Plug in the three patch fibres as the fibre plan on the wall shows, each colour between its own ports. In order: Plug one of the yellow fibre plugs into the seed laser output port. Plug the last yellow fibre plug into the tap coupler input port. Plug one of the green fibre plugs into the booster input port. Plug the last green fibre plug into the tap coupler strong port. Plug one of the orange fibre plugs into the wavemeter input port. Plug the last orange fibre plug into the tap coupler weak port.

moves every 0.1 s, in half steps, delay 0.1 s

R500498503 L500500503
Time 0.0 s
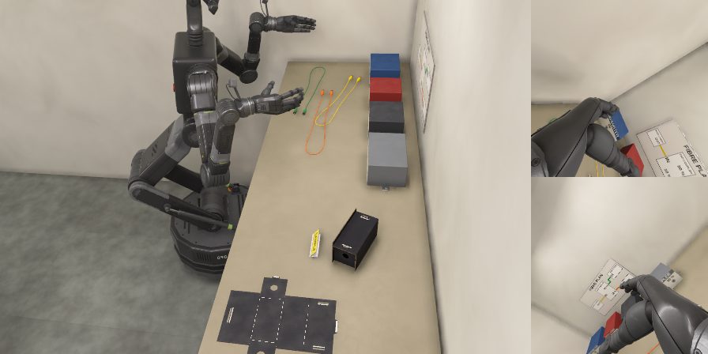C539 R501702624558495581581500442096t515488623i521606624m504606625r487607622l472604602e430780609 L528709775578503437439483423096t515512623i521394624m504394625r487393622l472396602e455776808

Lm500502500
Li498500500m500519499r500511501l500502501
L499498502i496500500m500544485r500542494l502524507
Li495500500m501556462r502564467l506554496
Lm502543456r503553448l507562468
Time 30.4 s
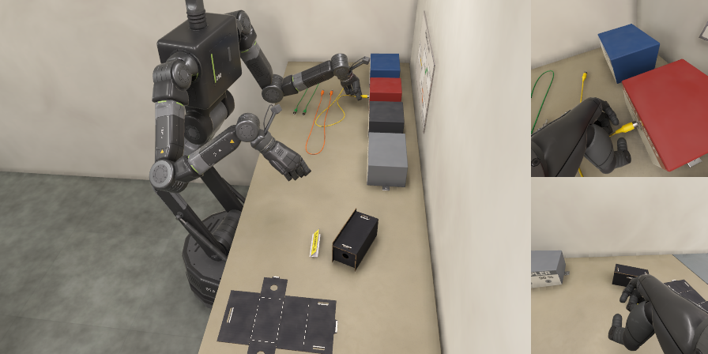C539 R507734547530591530571500430012t517528606i518566607m506544574r490540566l478539560e407730546 L582772715535590474483479404013t517473607i517433607m506457574r490460566l479461559e489753717

L477466517503490500500
L476464521501488498500e498500511
L473464527504486495500
L471464536507484492500
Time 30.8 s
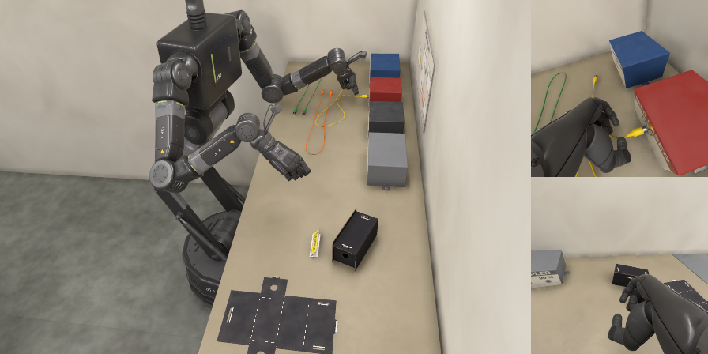C539 R507734547530591530571500430012t517528606i518566607m506544574r490540566l478539560e407730546 L578765719537590478489480403012t517472607i517434607m506457574r490460566l479461559e488753718

L465466552509474492500
L462470565511464491500e484506500
L467474572509458489500e488506484
L470478574508456491500e498502487
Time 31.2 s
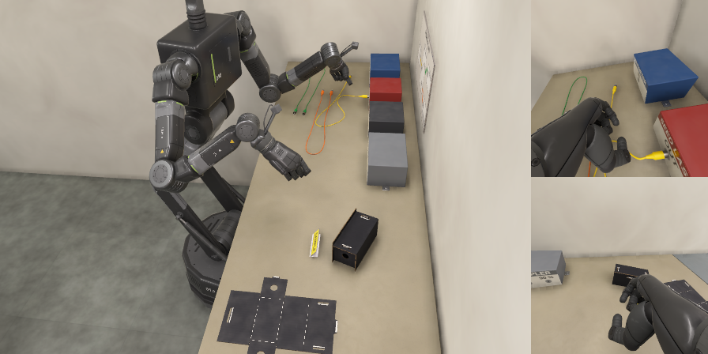C539 R507734547530591530571500430012t517528606i518566607m506544574r490540566l478539560e407730546 L571758730546588491507487401012t517472607i517434607m506457574r490460566l479461559e485754720

L479486572507454495500
L492494573504452498500
L509502572503450500500e547482480
L519508570502448504500e561472473
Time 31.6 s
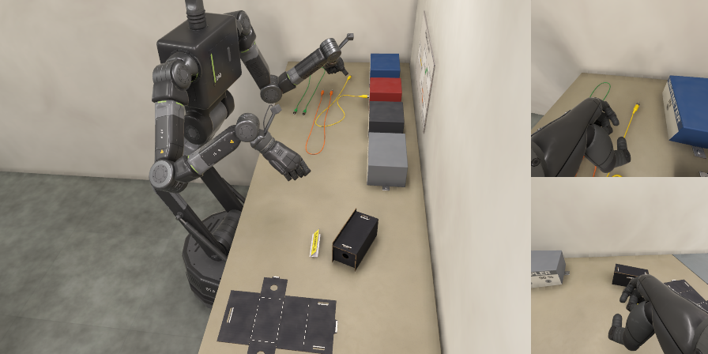C539 R507734547530591530571500430012t517528606i518566607m506544574r490540566l478539560e407730546 L567755746549586512539490409012t517472607i517434607m506457574r490460566l479461559e487754718

L527516566499446510500e578458475
L533520566498446511500e593444470
L534532556498448514500e594434468
L527540542497454516500e584430480
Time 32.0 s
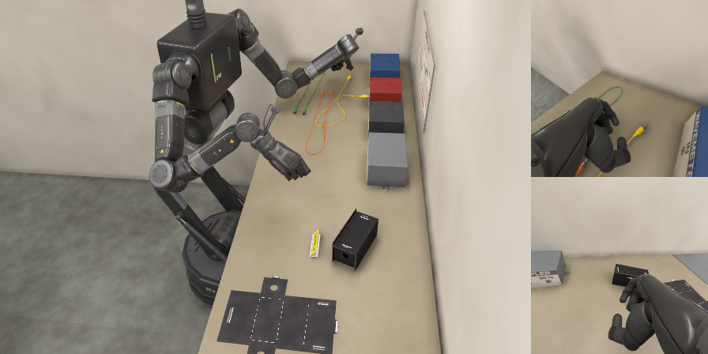C539 R507734547530591530571500430012t517528606i518566607m506544574r490540566l478539560e407730546 L572759764533589530576494435012t517472607i517434607m506457574r490460566l479461559e508742711

L516538524498466511500e559444490
L508534509499480507500e535464493
L500520500500490503500e515482495
Le504494495
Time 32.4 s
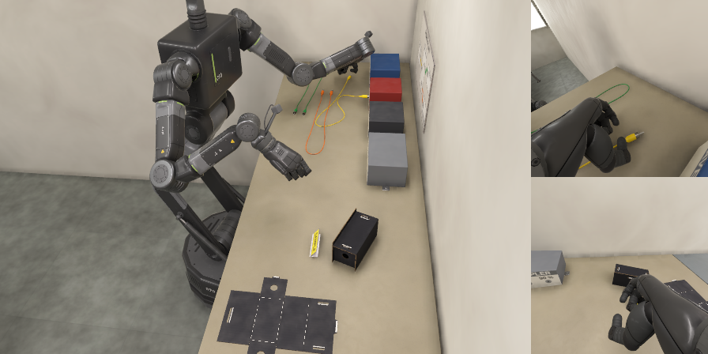C539 R507734547530591530571500430012t517528606i518566607m506544574r490540566l478539560e407730546 L575767768519592535588500453012t517472607i517434607m506457574r490460566l479461559e517733709

L497498500
hold
L500502503
L503516508499502502500
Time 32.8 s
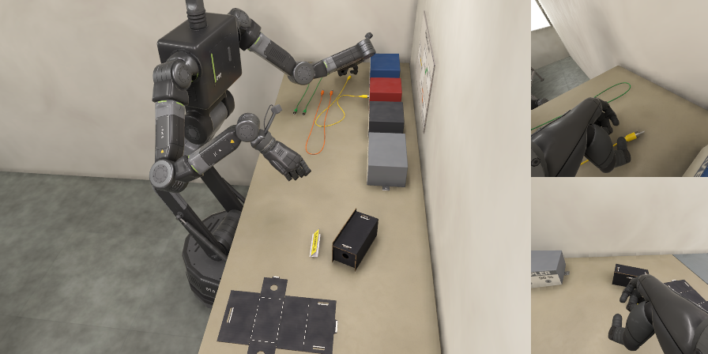C539 R507734547530591530571500430012t517528606i518566607m506544574r490540566l478539560e407730546 L575768768518592535589500454012t517472607i517434607m506457574r490460566l479461559e517732709

L507530514
L508534515498502499500
L506532511498502499500
L503530508
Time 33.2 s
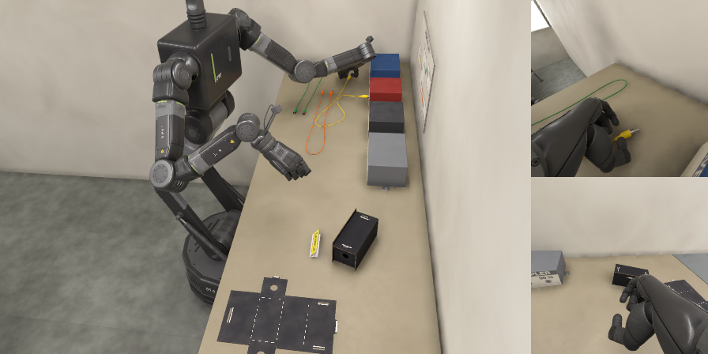C539 R507734547530591530571500430012t517528606i518566607m506544574r490540566l478539560e407730546 L576773770518592534588500453012t517472607i517434607m506457574r490460566l479461559e518732711

L502524504
L500512503
hold
Li500502500r500500499
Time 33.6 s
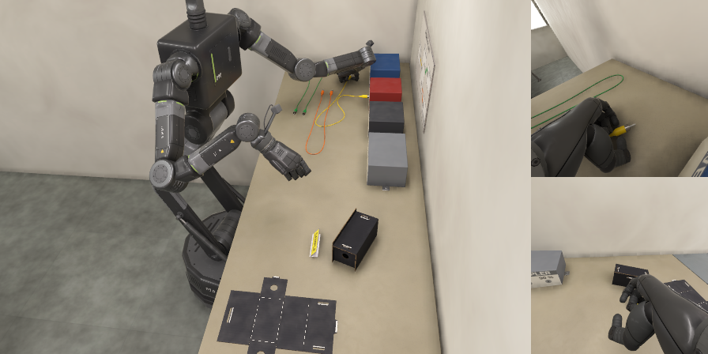C539 R507734547530591530571500430012t517528606i518566607m506544574r490540566l478539560e407730546 L577778771519592534588500453011t517471606i517434607m506457574r490460566l479461559e519731713

L499504502t500498499i501504499m500500497r500500497l500499498
Ll501500497
Lt500497499i500503499m500500497r500500497
Lt500497500i500502500m500500497r500500497l501499498
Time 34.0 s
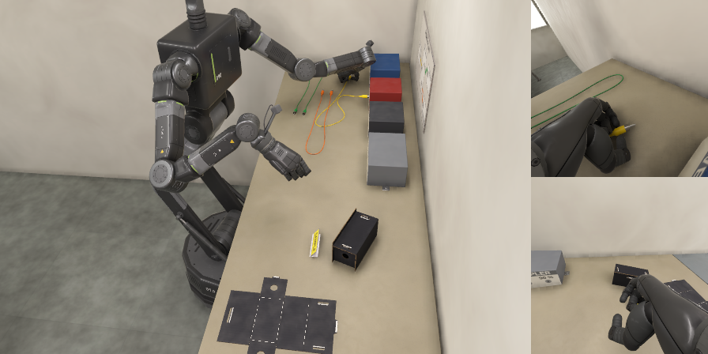C539 R507734547530591530571500430012t517528606i518566607m506544574r490540566l478539560e407730546 L577778771519592534588500453008t518470605i518437606m506457571r490460564l479461557e519731713

Li500502500m500500497r500500497l500500498
Lt500498500m500500497r500500497l500500498
Lt500498500i500502500m500500497r500500497l500500498
Lt500497500i500503500m500500497r500499498l500499498
